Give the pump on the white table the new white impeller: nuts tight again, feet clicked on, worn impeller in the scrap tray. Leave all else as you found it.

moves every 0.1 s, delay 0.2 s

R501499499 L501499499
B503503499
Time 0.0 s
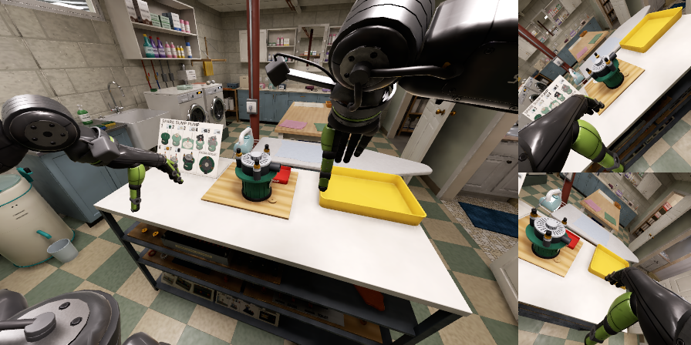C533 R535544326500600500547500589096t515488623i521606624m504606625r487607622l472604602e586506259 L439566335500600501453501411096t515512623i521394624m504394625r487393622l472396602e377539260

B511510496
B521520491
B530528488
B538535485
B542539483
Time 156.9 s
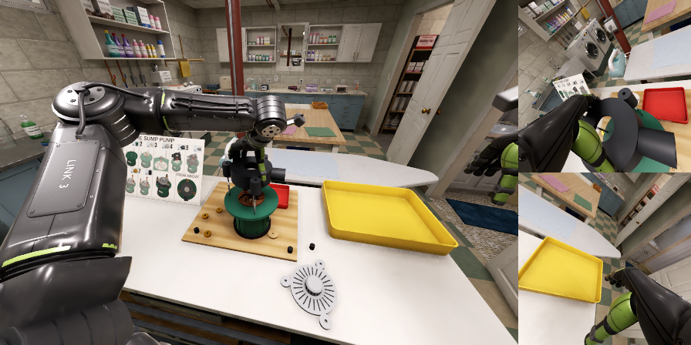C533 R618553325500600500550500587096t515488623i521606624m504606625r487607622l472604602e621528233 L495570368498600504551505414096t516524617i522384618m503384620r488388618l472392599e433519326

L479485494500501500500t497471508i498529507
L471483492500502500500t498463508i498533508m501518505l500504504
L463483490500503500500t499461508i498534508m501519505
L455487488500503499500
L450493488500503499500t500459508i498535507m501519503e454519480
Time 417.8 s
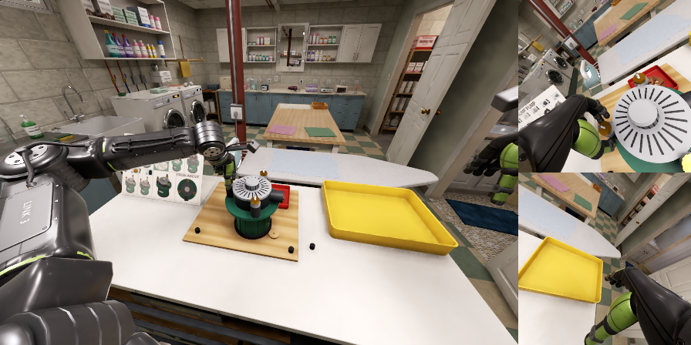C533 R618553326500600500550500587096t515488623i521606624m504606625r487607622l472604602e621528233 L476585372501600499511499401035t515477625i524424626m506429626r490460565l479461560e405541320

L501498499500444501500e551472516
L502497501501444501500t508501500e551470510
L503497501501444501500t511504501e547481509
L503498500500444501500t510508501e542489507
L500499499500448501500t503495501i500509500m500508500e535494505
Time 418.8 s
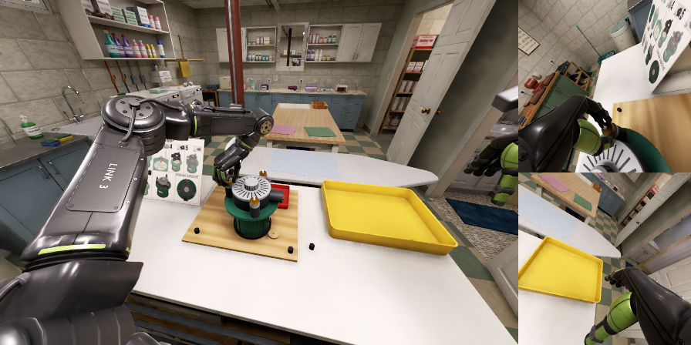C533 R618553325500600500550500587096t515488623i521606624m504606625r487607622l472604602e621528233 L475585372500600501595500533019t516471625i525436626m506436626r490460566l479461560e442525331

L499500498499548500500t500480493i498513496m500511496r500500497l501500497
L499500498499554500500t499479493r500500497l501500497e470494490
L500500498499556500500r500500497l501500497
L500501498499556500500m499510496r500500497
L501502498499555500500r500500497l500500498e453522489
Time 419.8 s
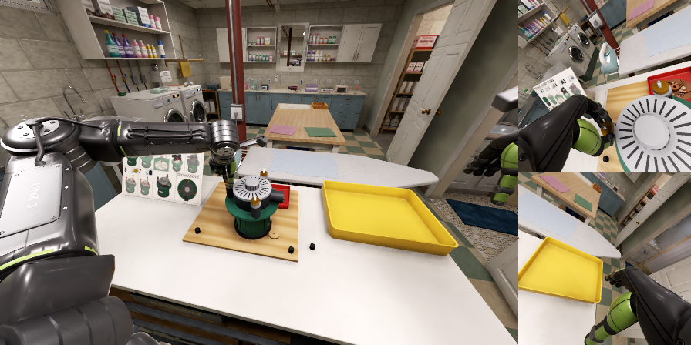C533 R618553326500600500550500587096t515488623i521606624m504606625r487607622l472604602e621529233 L475585372501600500525500403016t517469624i524437625m505437625r491460559l479461554e409533320

L502502497500548499500m500510497r499499499l500499499
L502502497500546499500
L503502496499545499500e497505498
L503502495499546500500t497479493r500498499l500499499e504503505
L503502495500546500500t493479493m501506498e510504511
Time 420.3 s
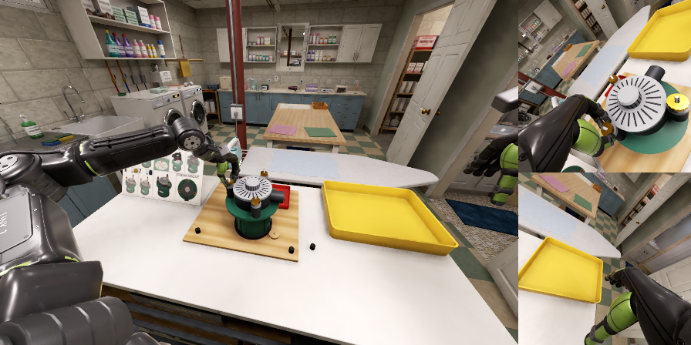C533 R618553326500600500550500587096t515488623i521606624m504606625r487607622l472604602e622529233 L475585373500600500437500422016t519470624i522438625m505439625r490459557l478459552e396545312

L501502497500546500500e516506517
L501502497499549500500t499479493i499508498m500508497
L501501498499552500500t501481494i499506498m500507497
L501501498499543500500t501492498i500502499m500503499
L501501498500528500500t500501500i500499500m500499500
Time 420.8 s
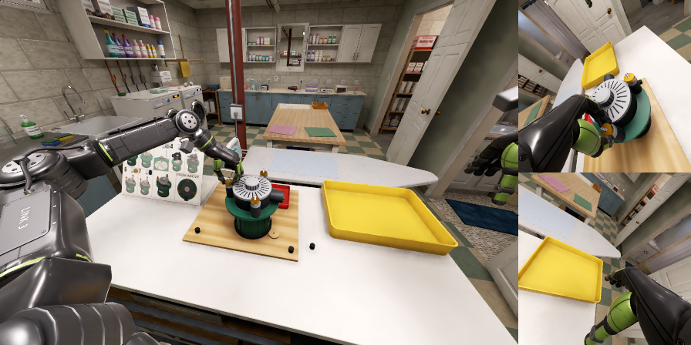C533 R618552326500600500550500587096t515488623i521606624m504606625r487607622l472604602e621528233 L475585372500600500400500498016t514471624i523440625m506438625r490457556l478458551e402546319

L501500498500514500500t499502500i500497500m500497501
Lt499504500i500495500m500494501
L500500498500502500500t499505499i500491500m500489501r500501504l500502503
Lt499505500i500489501m500489501
Lt500502500i500490501m501490501r500502507l501502506
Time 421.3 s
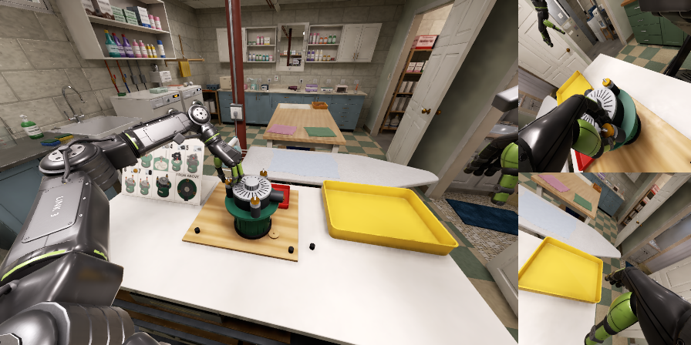C533 R618553326500600500550500587096t515488623i521606624m504606625r487607622l472604602e621528233 L475585372500600500409500542021t515474625i524438625m506438624r490457556l478458551e411546325

Lt500499500i500493501m501493501l501500504
L501501499500494500500i500495501r500499503l501500502
L501501499500486501500r500500502l500500502
L500502499500471501500m500499500r500500502
L499502499501456501500l500500502
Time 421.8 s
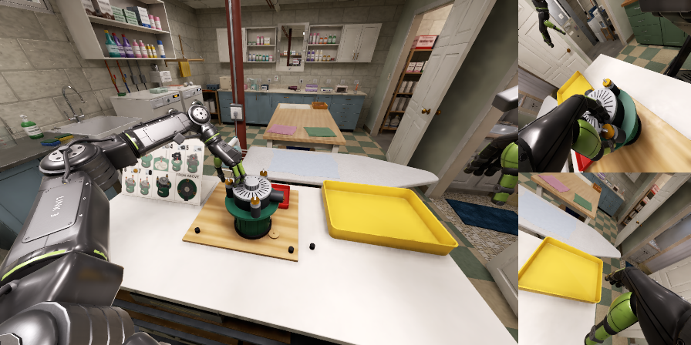C533 R618552326500600500550500587096t515488623i521606624m504606625r487607622l472604602e621528233 L476585372501600500409501542036t515478624i523428625m507426625r490459563l479460557e411546325

L498502499501450501500i500499500m500502500r500501501
L499503499500452500500m500503501r500501501l500500501
L500503500500454500500i500500501m500503500e485500485
L500503500501455501500m499503500
L500503499501456501500i500500501l501501500
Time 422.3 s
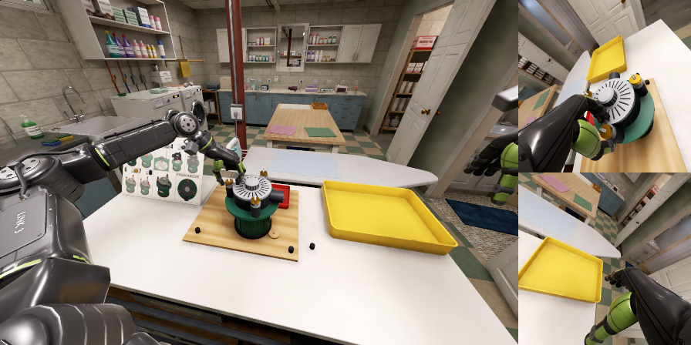C533 R618552326500600500550500587096t515488623i521606624m504606625r487607622l472604602e621528234 L476584372500600499406500466035t515477624i524427625m507427625r490460566l478460559e398548316

L499503499500455501500i500499500
L498503500500453501500
L498503501500450501500e520484516
L498502500500447502500
L497501500500445502500
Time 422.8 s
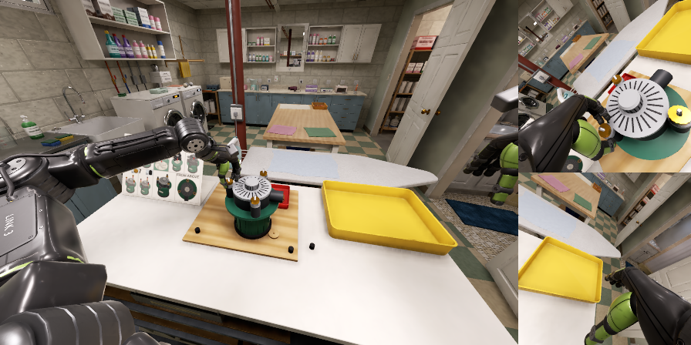C533 R618553326500600500550500587096t515488623i521606624m504606625r487607622l472604602e621529234 L476584372501600500463500407032t515477624i524430625m506430625r490460566l479461559e397546315

L499498500501445501500i500501500e543478525
L500497499501445502500
L500497498500445502500t502500500e548479519
L501497500501445501500t506500501e549474513
L502496501502445501500t510502501e548475509
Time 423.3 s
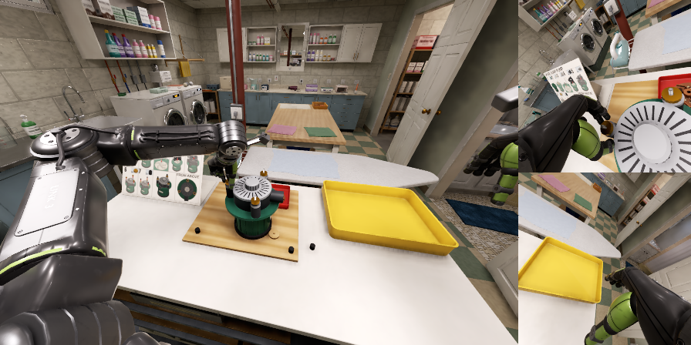C533 R618553326500600500550500587096t515488623i521606624m504606625r487607622l472604602e621528233 L475586372501600500551499414033t511477624i524428626m506430625r490460566l479461559e417536326

L503498501501445501500t511506502e544483507
L501499500501445501500t507503501i500502500e539492506
L500499499501454500500t501490501i500513500m500511501e528497504
L499500499500470500500t498488500m500511500e518499502
L497500499500489500500t498498499i499502499m500501499
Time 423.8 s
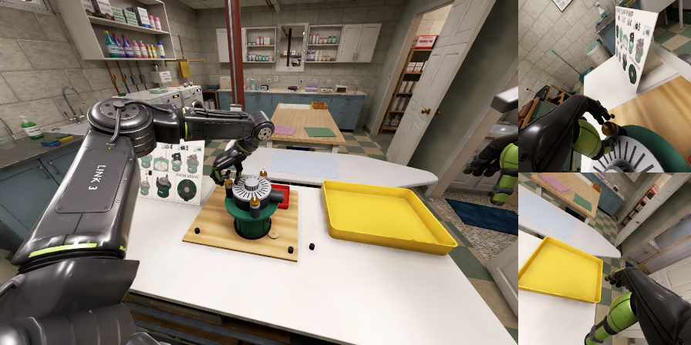C533 R618553326500600500550500587096t515488623i521606624m504606625r487607622l472604602e621529233 L475585372500600500600500510032t517477624i524430626m506430625r490460566l479461559e439526331

L499501499500506500500t499497498i499500498m500498498r500499499l500499499
L499501499499524500500t501493497i499501498m500499498r500500497l500500497
L499500498499541500500t500493498e484491493
L499500498500551500500t499493499i499504500m500502500r500500497l501500497
L499500498500555500500t498495499m500502500r500500497
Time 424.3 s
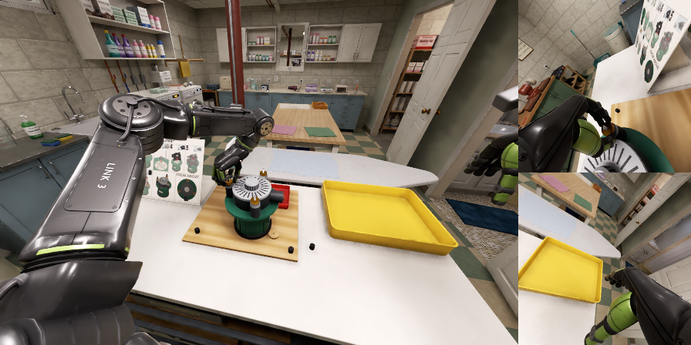C533 R618553325500600500550500587096t515488623i521606624m504606625r487607622l472604602e621528233 L475585372501600500598499519021t517471624i524435625m506435624r490460565l479461558e441524331

L499501498499555500500i499505499r500500497l501499498e463500488
L499502498499555500500t497494498i500506498m500503499r500500497l500500498e457512488
L500502498500555500500r500500497l500500498e451528489
L501502498500555500500t497495499l500500498
L501502498500555500500
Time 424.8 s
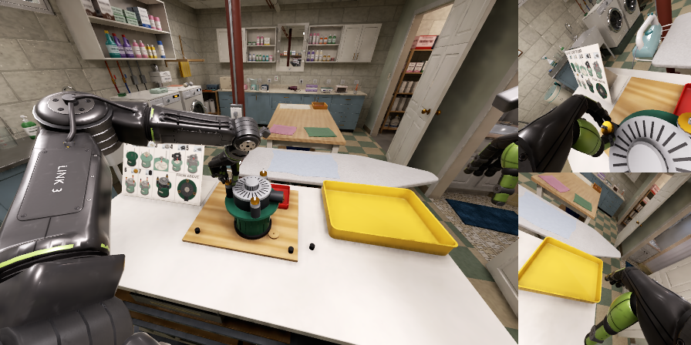C533 R618553325500600500550500587096t515488623i521606624m504606625r487607622l472604602e621528233 L475585372501600500570499428018t518469624i524434626m506436624r490460560l479460554e422524325

L501502498500555500500r499499498l500499499
L502501498500553499500l500499499
L503501497500549499500r500499499
L504501497500546499500r500498499l500499499
L504501497500545499500
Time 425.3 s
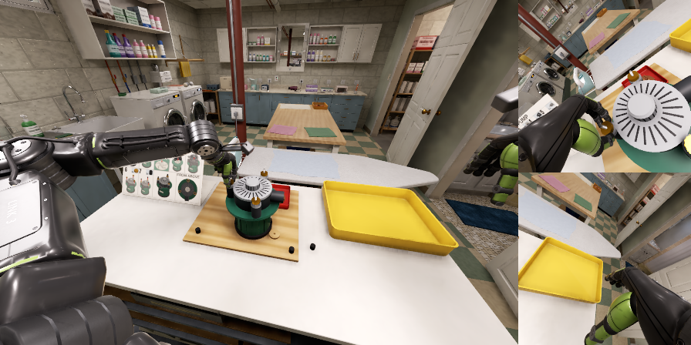C533 R618553326500600500550500587096t515488623i521606624m504606625r487607622l472604602e622529233 L475585372500600499477499403017t516469624i524435625m505438623r490460557l479460552e400540315

L504501496500545499500
L504501495500546499500t495492498i501503500r500499499
L504501493500546500500e511507513
L504501492499542500500e515508516
L504502491498533500500
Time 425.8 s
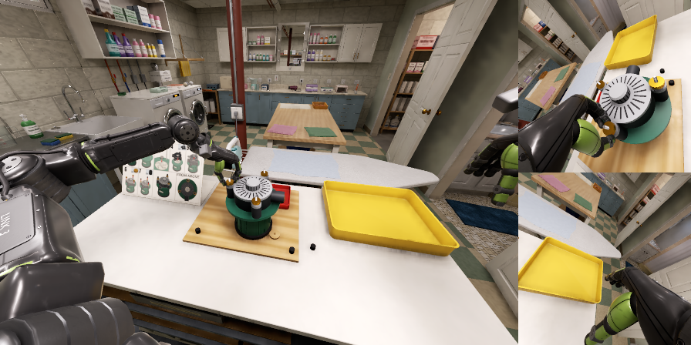C533 R619553325500600499550500587096t515488623i521606624m504606625r487607622l472604602e622529232 L475585373500600500417500444018t516471624i522437624m506438623r490458556l478459551e397545313

L501502495500520500500t504491498
L501502497500509500500
Lt506490498i501500500
hold
hold
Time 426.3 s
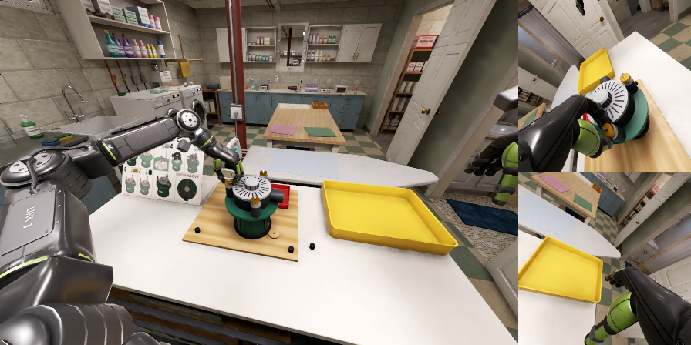C533 R618552325500600500550500587096t515488623i521606624m504606625r487607622l472604602e621528233 L475584372501600500400501498018t511472624i523439625m506438623r490457556l478459551e402547319

L501501497500501501500
L501501497500505501500t506486496i499502500m500502500
L501502497500515501500t507480494i499505499m500504499r500500501
L501502497500525501500
L502502497500530501500t506480494i499507498m500505498r499500500
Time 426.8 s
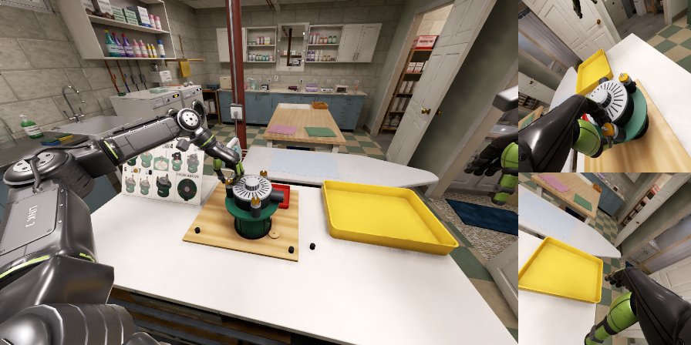C533 R618552326500600500550500587096t515488623i521606624m504606625r487607622l472604602e621528233 L475584372501600500400501504018t513471624i523438625m506439624r490457556l478459551e403547319

L502501497500528501500t504480494
L501501496500516501500
Lt499480494m500501499
hold
hold
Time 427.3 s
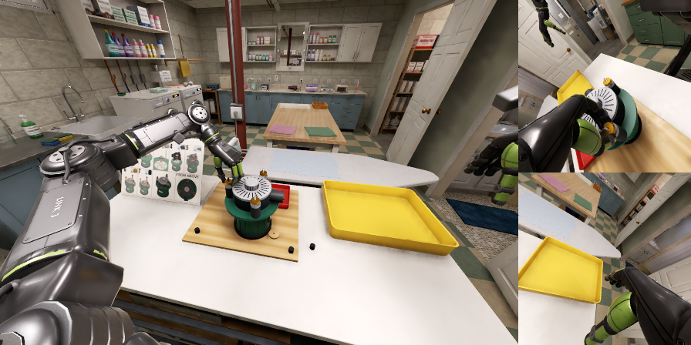C533 R618553325500600500550500587096t515488623i521606624m504606625r487607622l472604602e621528233 L475585372501600500409501542016t519471624i523437625m506441623r489457556l478459551e411546325

Lt499488497i500505499
Lt500498500i500501500m500501500
Lt501502500i500498500m500499500
Lt501503500i500495500m500496500
Lt500507499i500490500m500491500r500501501l500501501
Lt498507500i500488501m501488502r500501504l501502503
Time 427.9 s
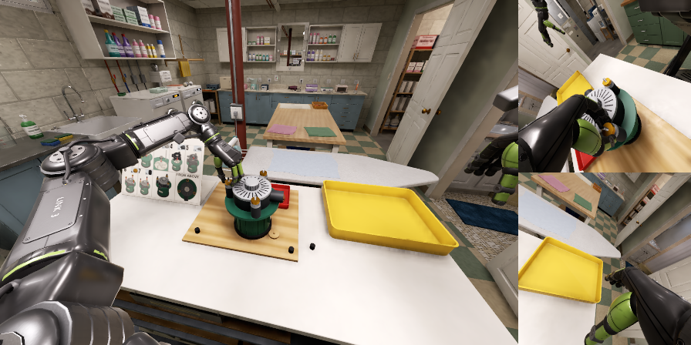C533 R618552325500600500550500587096t515488623i521606624m504606625r487607622l472604602e621528233 L475585372500600500409500542019t518473625i523437625m505440623r489457556l478459551e411546325

Lt497505500i500488501m501491502l501502505
Lt497501500i501490501r500501507
Li501492501
Lr500501505l500500502
Lm500499501r500500502
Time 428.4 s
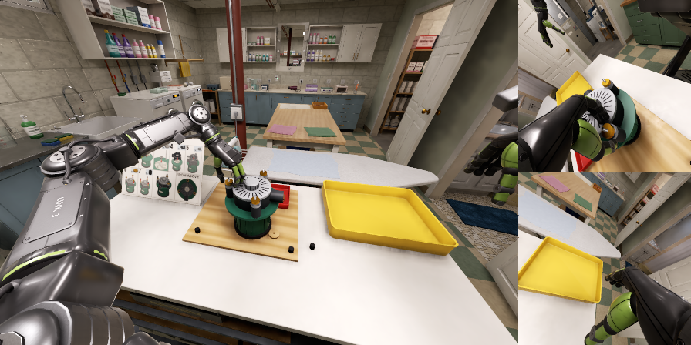C533 R618552326500600500550500587096t515488623i521606624m504606625r487607622l472604602e621528233 L475585372500600500409500542037t517480625i523427625m506428625r490459560l479461555e411546326

Ll500500502
L500499499i501497501
L500494499i501499501l501500502
L498487498500497500500
L492478496500490500500i500504500e489492491
L481476492501481500500t500497500i499508499m500503500
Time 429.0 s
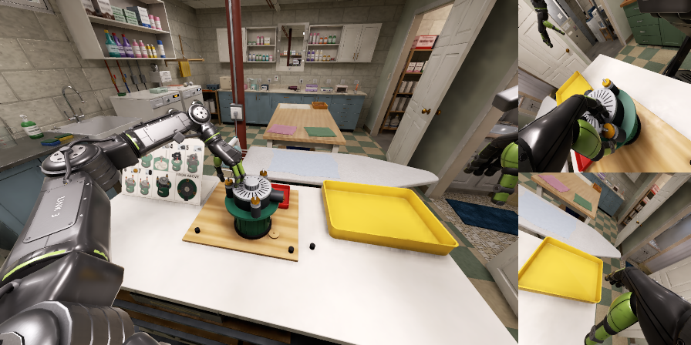C533 R618552326500600500550500587096t515488623i521606624m504606625r487607622l472604602e621528233 L475584372500600500409500542040t515479624i524422626m506427626r490460566l478461558e411546326

L466486488501473500500t500495499i499504499m500503499
L457501485500469500500t500498500i500504500m500503500
L458515485500468499500t500496499i500504499m500503499
L463526487500468499500t499500500i500502500m500501500
L469535489499468500500m500499500
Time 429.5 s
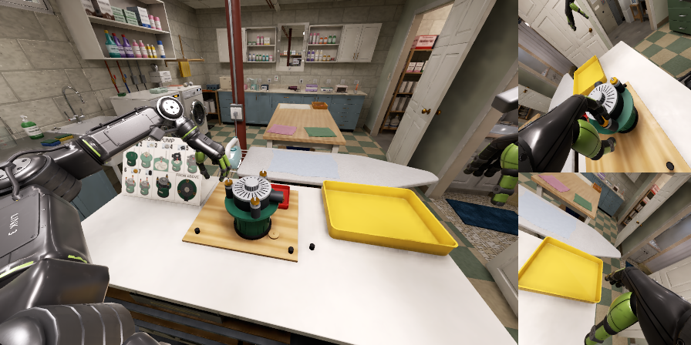C533 R618553325500600500550500587096t515488623i521606624m504606625r487607622l472604602e621529233 L462577368500600500400500504032t516476624i524428625m506430625r490460566l479461559e396548313

L475540490499468501500
L481543491500468501500m500499500e484519465
L485545493500468500500e488515470
L489546495500468500500e492511477
L492545496500469500500
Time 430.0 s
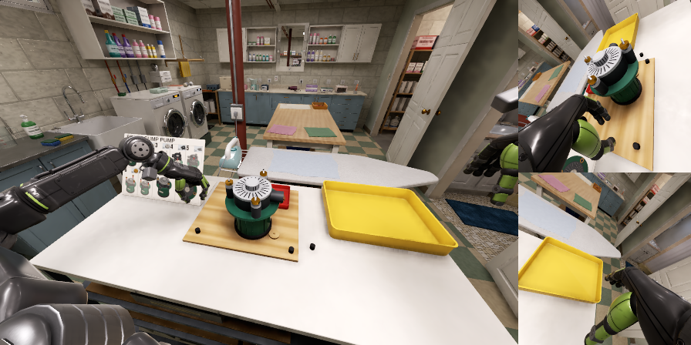C533 R618553326500600500550500587096t515488623i521606624m504606625r487607622l472604602e621529233 L445597363500600500416499445031t515476624i524430625m506430625r490460566l479461559e381561291

L496541497501472500500
L498533497501478500500
L500521498500485500500
L501511498500491501500
hold
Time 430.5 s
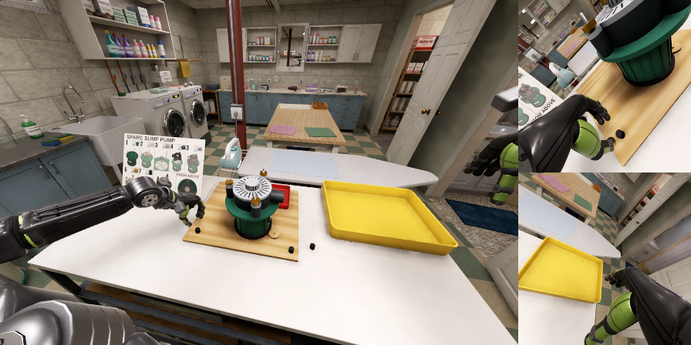C533 R618553326500600500550500587096t515488623i521606624m504606625r487607622l472604602e621528233 L441621362501600500456500410031t515476624i524430625m506430625r490460566l479461559e379563284

L500500499
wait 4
L500498499
L501497499
hold
hold
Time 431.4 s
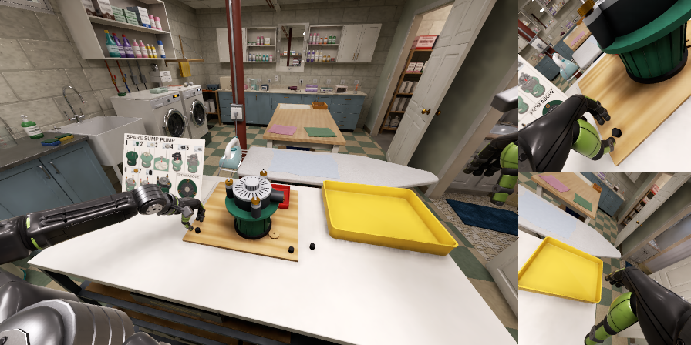C533 R618553326500600500550500587096t515488623i521606624m504606625r487607622l472604602e621528233 L441624362500600500463500407031t515476624i524430625m506430625r490460566l479461559e379562285

hold
L501503497
L502507496500500499500
L502512497
L501515498t500496500i500505500m500505500
